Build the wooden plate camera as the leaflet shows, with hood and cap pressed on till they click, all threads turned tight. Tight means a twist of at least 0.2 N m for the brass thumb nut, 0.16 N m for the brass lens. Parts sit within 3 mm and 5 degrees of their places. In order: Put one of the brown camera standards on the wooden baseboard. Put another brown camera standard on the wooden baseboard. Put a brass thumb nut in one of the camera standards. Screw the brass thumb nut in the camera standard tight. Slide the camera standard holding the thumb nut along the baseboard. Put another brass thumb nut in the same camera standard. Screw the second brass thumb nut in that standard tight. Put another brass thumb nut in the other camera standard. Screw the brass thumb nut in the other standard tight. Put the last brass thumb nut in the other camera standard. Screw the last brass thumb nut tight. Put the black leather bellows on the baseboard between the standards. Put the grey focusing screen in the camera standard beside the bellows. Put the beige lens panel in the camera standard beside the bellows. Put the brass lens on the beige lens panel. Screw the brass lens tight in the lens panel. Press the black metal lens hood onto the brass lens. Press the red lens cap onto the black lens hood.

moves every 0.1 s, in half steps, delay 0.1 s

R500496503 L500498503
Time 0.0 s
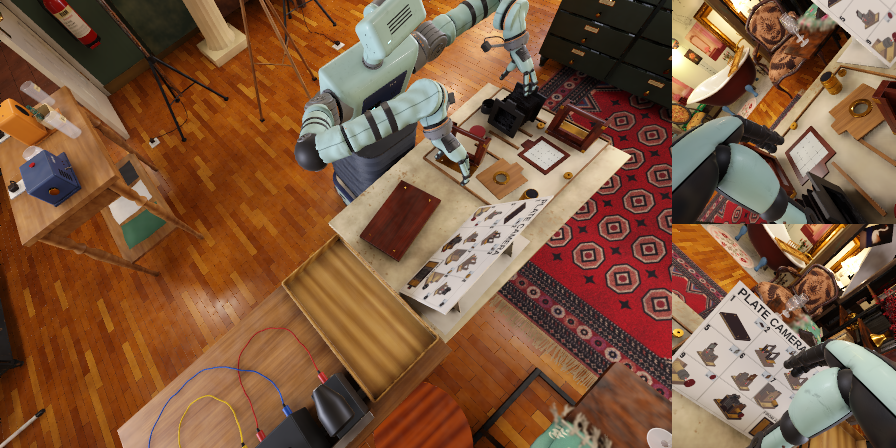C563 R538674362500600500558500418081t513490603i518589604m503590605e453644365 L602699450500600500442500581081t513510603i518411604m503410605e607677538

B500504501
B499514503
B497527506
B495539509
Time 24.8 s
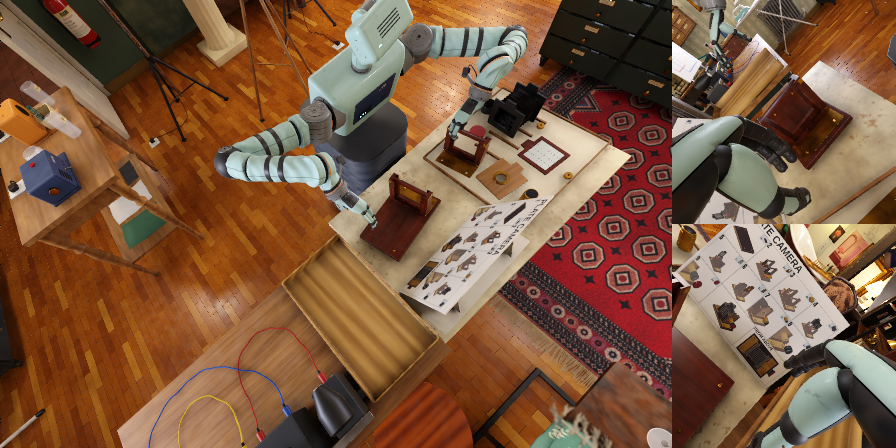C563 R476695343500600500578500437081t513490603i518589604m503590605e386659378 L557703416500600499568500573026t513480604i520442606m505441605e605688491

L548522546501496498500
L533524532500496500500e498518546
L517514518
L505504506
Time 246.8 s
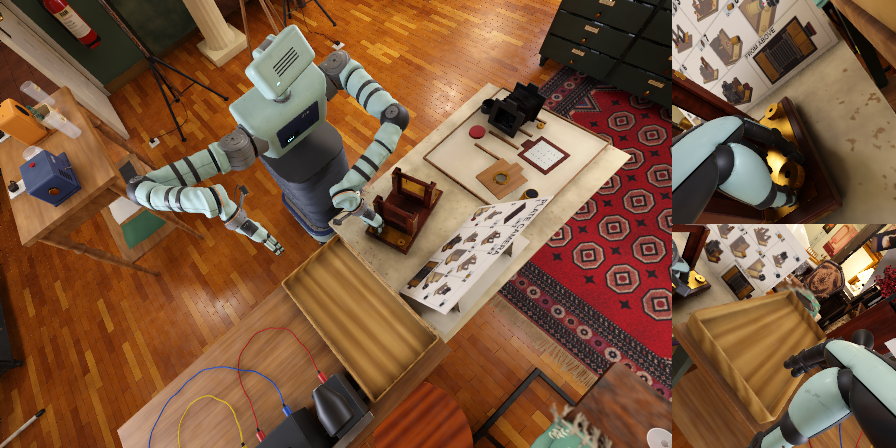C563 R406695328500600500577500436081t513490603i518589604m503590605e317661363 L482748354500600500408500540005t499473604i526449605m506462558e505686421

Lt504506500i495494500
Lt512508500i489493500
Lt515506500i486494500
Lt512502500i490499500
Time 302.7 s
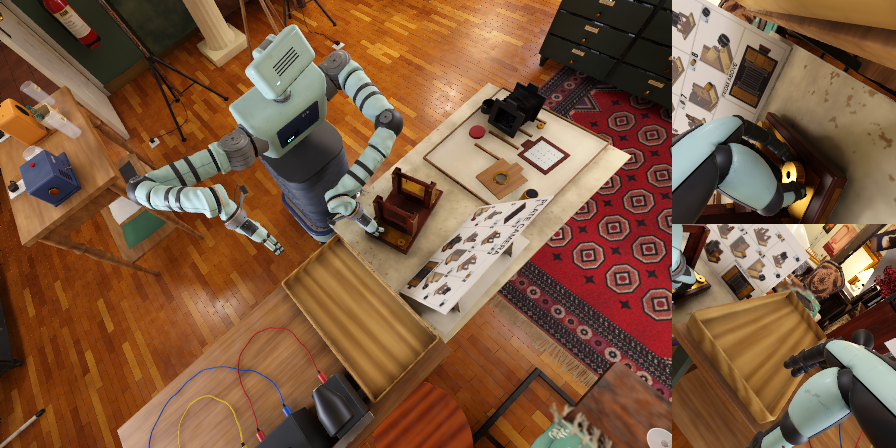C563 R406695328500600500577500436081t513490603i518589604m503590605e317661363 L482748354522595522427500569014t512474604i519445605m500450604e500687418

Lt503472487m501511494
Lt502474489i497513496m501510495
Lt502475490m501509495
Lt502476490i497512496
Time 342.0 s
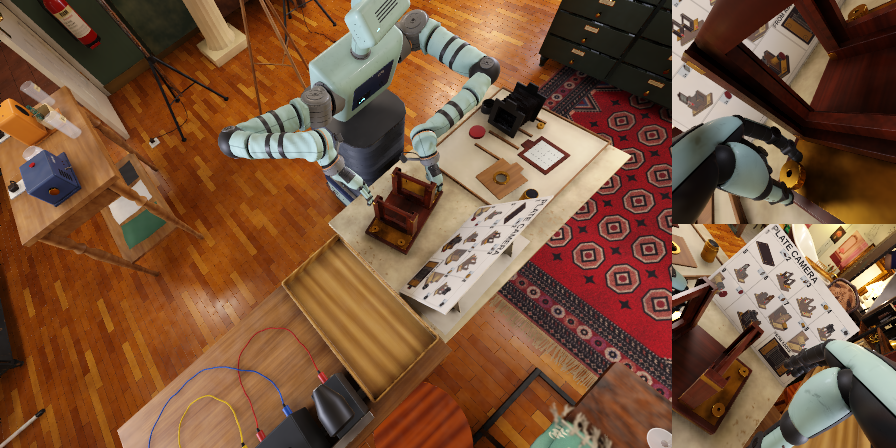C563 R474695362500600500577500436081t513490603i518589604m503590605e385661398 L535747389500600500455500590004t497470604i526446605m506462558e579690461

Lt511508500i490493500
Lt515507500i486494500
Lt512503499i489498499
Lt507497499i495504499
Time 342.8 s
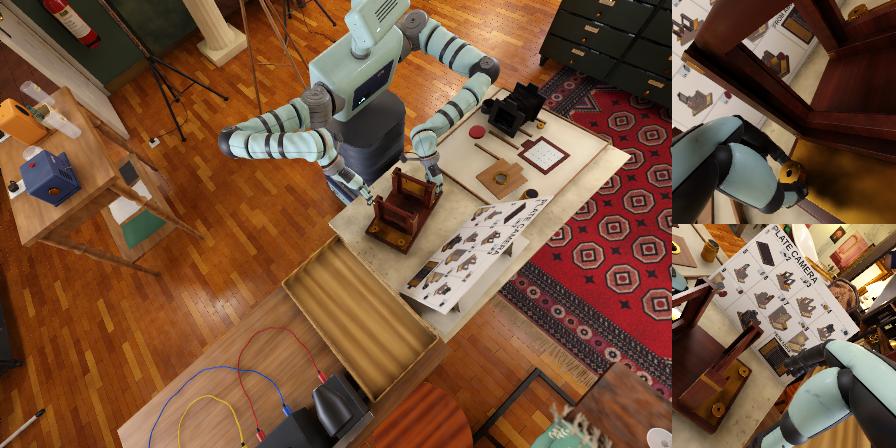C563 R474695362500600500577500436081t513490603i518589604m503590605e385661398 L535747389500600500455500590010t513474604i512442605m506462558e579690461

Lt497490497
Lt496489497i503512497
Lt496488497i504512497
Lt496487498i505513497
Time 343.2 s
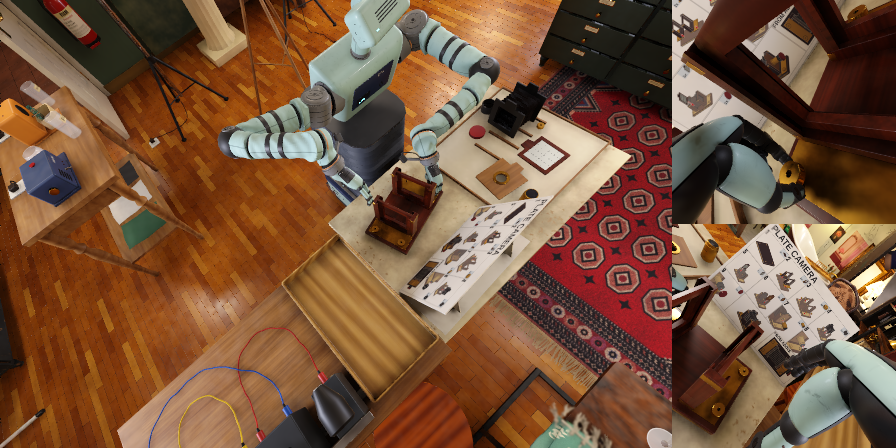C563 R473695362500600500577500436081t513490603i518589604m503590605e385661398 L535747389500600500455500590009t509474604i515442605m506462558e579690461

Lt498487498i504513497
Lt499486498i502513497
Li500513497
Lt496498500i503502500
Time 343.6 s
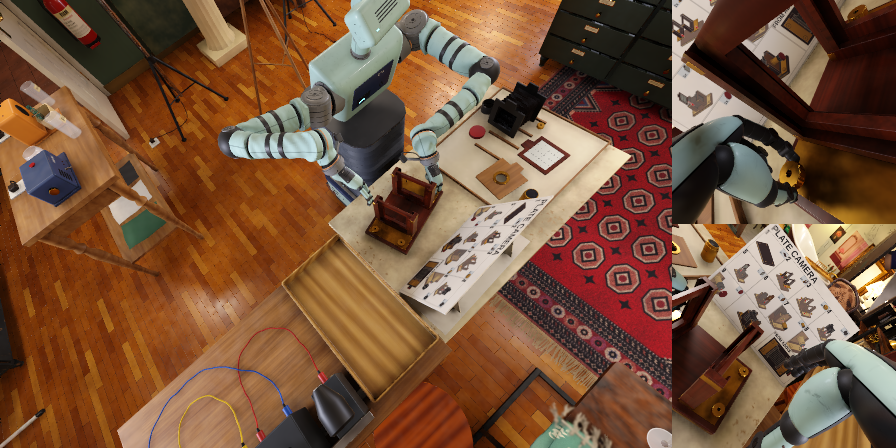C563 R473695362500600500577500436081t513490603i518589604m503590605e385661398 L535747389500600500455500590004t502470604i523446605m506462558e579690461

Lt495501500i504499500
Lt496502500
Lt501505500i499496500
Lt508507500i492493500
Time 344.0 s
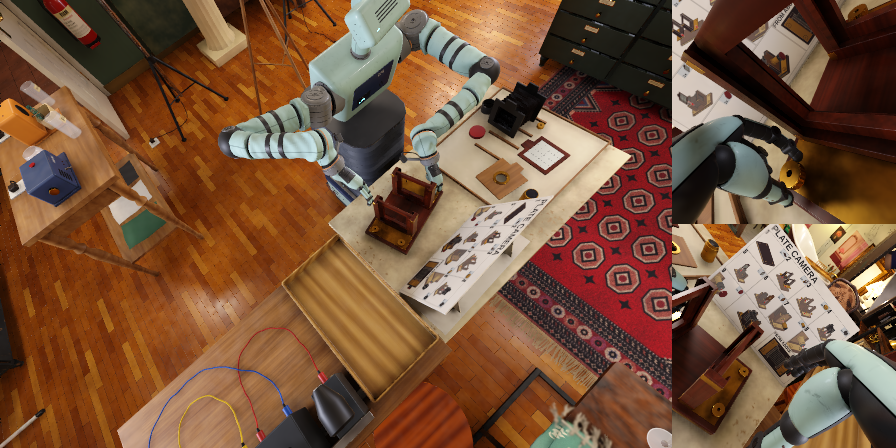C563 R474695362500600500577500436081t513490603i518589604m503590605e385661398 L535747389500600500455500590005t497471604i527446605m506462558e579690461

Lt514507500i487493500
Lt514505500i488495500
Lt509500499i493502499
Lt504493498i498508499
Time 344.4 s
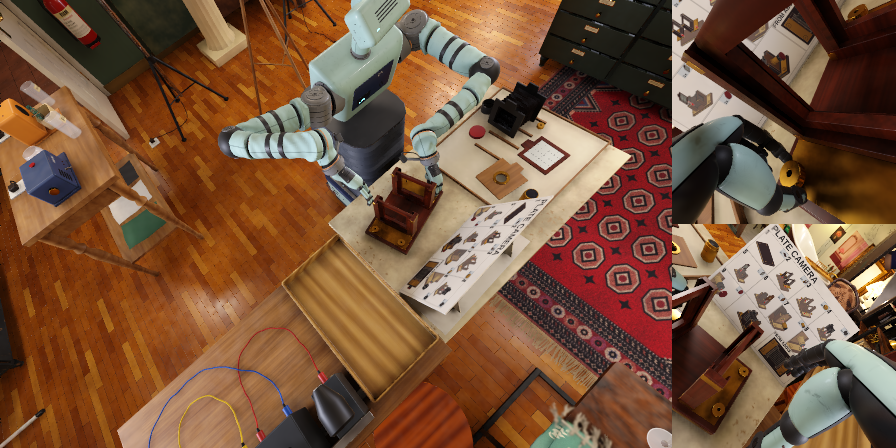C563 R473695362500600500577500436081t513490603i518589604m503590605e385661398 L535747389500600500455500590015t511478605i514438605m506462558e579690461

Lt501488497i501512498
Lt498489498i501512498
hold
Lt497490498i502511498
Lt497489497i504512497
Lt497488497i505512497
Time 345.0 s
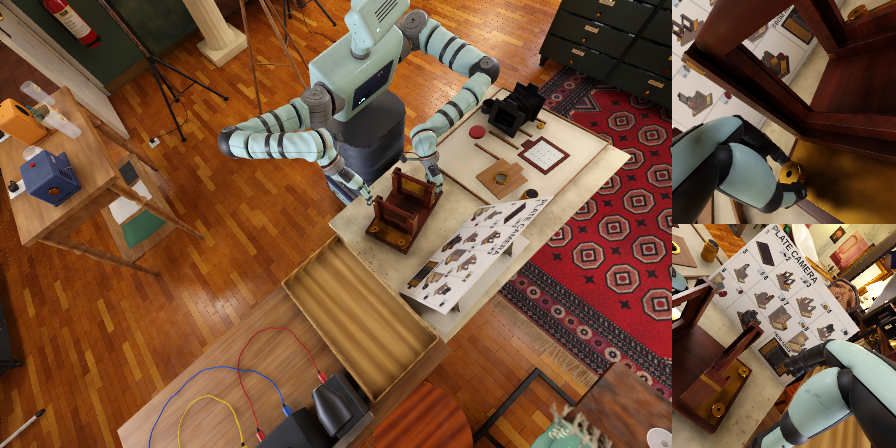C563 R473695362500600500577500436081t513490603i518589604m503590605e385661398 L535747389500600500456500590010t511474604i512442605m506462558e579690461

Lt497487498i505513497
Lt497487498i504513497
Lt498486498i502513497
Lt500486498i501513497
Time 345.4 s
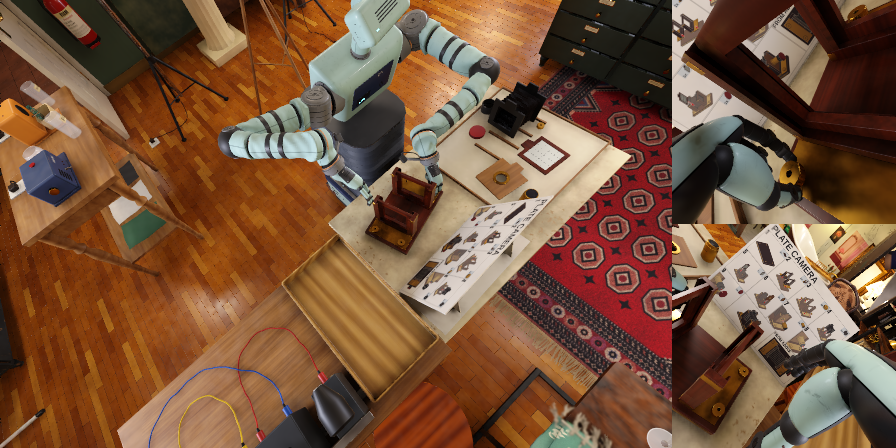C563 R473695362500600500577500436081t513490603i518589604m503590605e385661398 L535747389500600500455500590007t506473605i520444606m506462558e579690461

Lt497497500i503504500
Lt496500500i504501500
Lt495501499i503499499
Lt498503499i500497499
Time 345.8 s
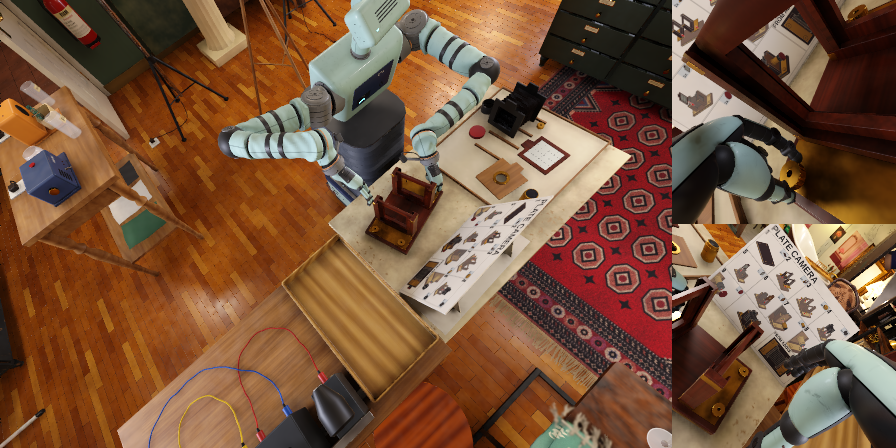C563 R473695362500600500577500436081t513490603i518589604m503590605e385661398 L535747389500600500455500590003t499470605i525447606m506462558e579690461

Lt505506500i495493500
Lt512508500i489492500
Lt515507500i487494500
Lt511502500i490499500
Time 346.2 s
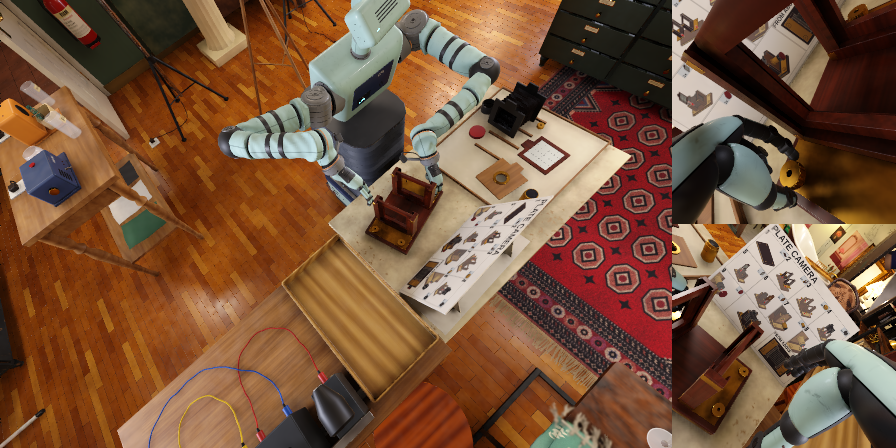C563 R473695362500600500577500436081t513490603i518589604m503590605e385661398 L535747389500600500455500590011t503475605i522441605m506462558e579690461

Lt506495499i496506499
Lt502489498i500511499
Lt501488497i502512498
Lt498490498i501511498
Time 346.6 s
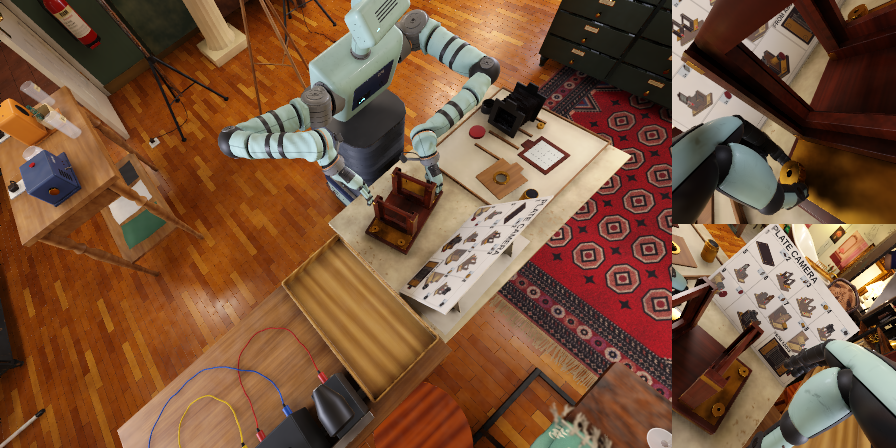C563 R473695362500600500577500436081t513490603i518589604m503590605e385661398 L535747389500600500455500590011t513476604i512441605m506462558e579690461

Lt498490498i502511498
Lt497490497i503511497
Lt497489497i504512497
Lt496488497i504512497
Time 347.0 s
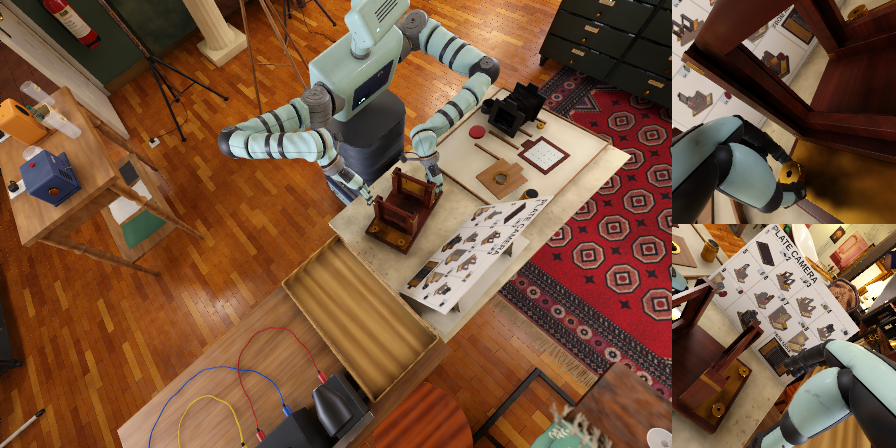C563 R473695362500600500577500436081t513490603i518589604m503590605e385661398 L535747389500600500456500590009t511474604i514442605m506462558e579690461

Lt497487498i504513497
Lt497486498i503513497
Lt499486498i502513497
Li500513497
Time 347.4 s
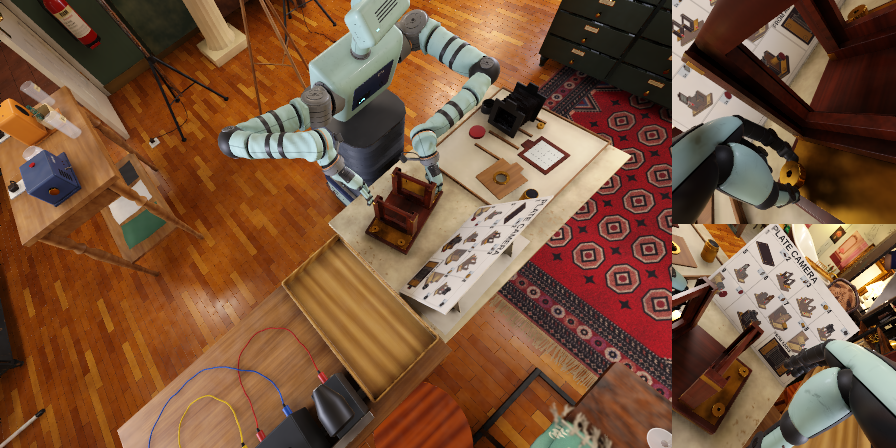C563 R473695362500600500577500436081t513490603i518589604m503590605e385661398 L535747389500600500455500590005t503472605i522445605m506462558e579690461

Lt496498500i503502500
Lt495501500i504499500
Lt496502500i502497500
L500498503t502505500i497494500
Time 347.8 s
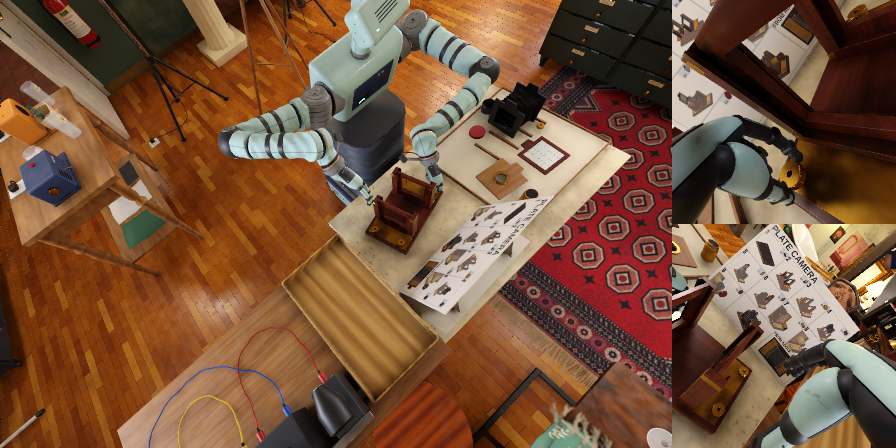C563 R473695362500600500577500436081t513490603i518589604m503590605e385661398 L535747389500600500455500590004t498471604i527447605m506462558e579690461

Lt510507500i491493500
Lt515507500i487494500
Lt513504499i489497499
Lt508498499i494503499
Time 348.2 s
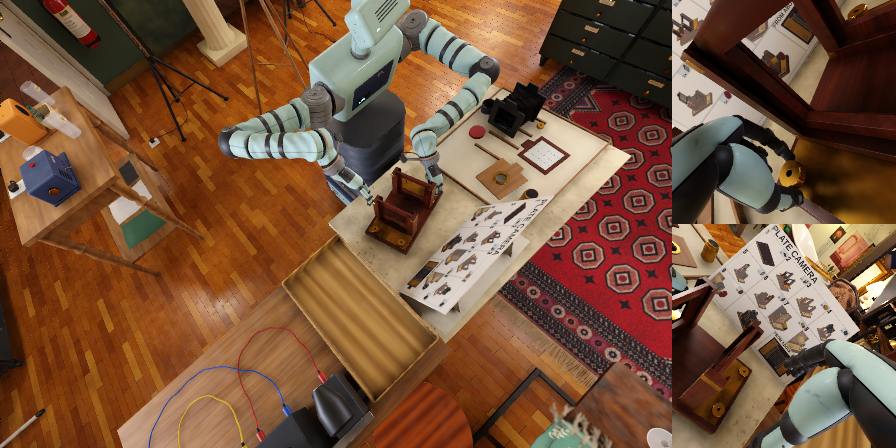C563 R473695362500600500577500436081t513490603i518589604m503590605e385661398 L535747389500600500455500590014t509477605i516439606m506462558e579690461

Lt503492498i499509499
Lt501488498i501512499
Lt498490498i501511498
hold
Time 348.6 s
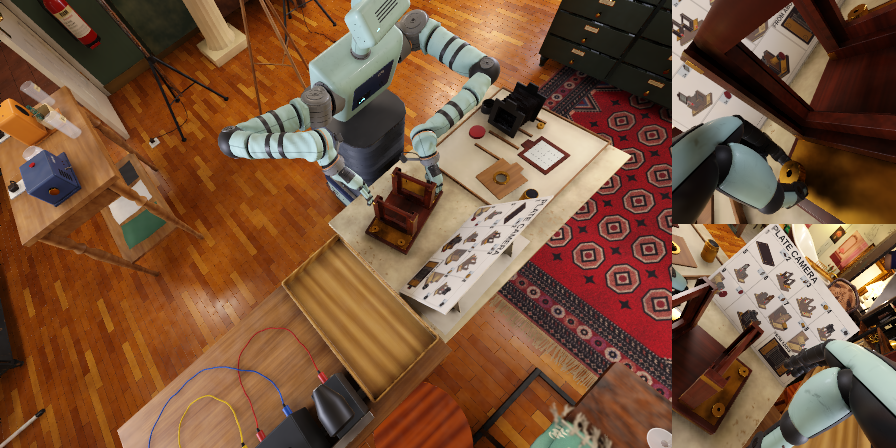C563 R473695362500600500577500436081t513490603i518589604m503590605e385661398 L535747389500600500456500590010t513474604i513442606m506462558e579690461

Lt497490497i502511497
Lt497489497i504511497
Lt496488497i505512497
Lt496487498i505512497
Lt497487498i503513497
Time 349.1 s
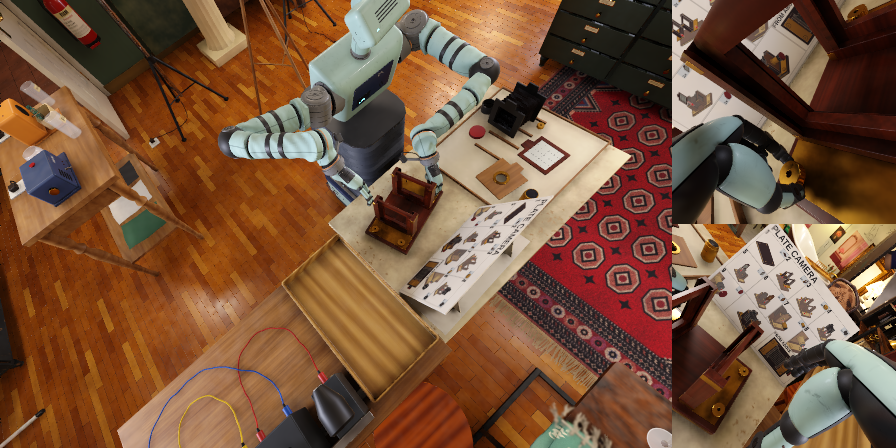C563 R473695362500600500577500436081t513490603i518589604m503590605e385661398 L535747389500600500455500590009t509474604i516443605m506462558e579690461

Lt499486498i502513497
Lt500487498i500513497
Lt496497500i503503500
Lt495500500i504500500
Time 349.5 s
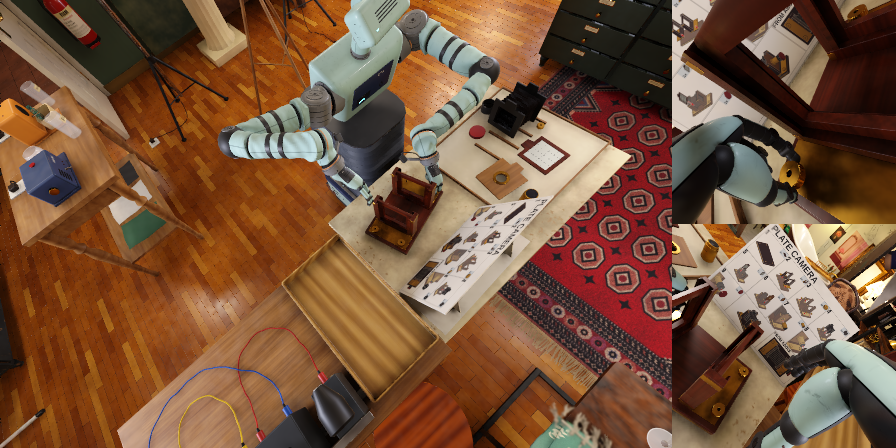C563 R473695362500600500577500436081t513490603i518589604m503590605e385661398 L535747389500600500455500590004t502471605i523446605m506462558e579690461

Lt496502499i504499499
Lt500504499i500496499
Lt507507500i494493500
Lt513508500i487492500
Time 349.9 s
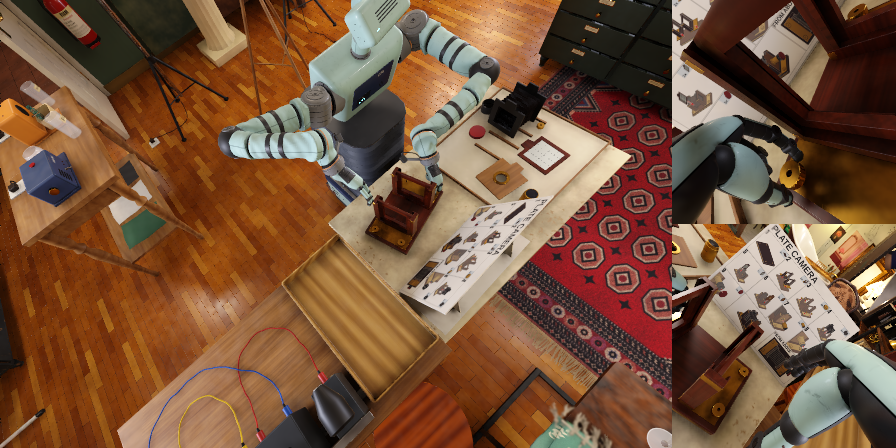C563 R474695362500600500577500436081t513490603i518589604m503590605e385661398 L535747389500600500455500590005t497471604i527446605m506462558e579690461

Lt514506500i486495500
Lt509501500i491500500
Lt505494499i497507499
Lt502488498i501512498
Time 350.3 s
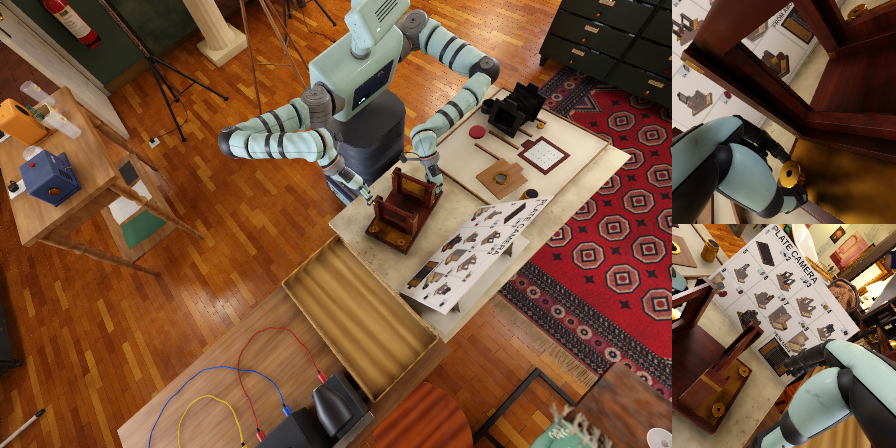C563 R473695362500600500577500436081t513490603i518589604m503590605e385661398 L535747389500600500455500590015t512478604i513438605m506462558e579690461

Lt499489498i502512498
Lt498490498
Li502511498
Lt497490497i503511497
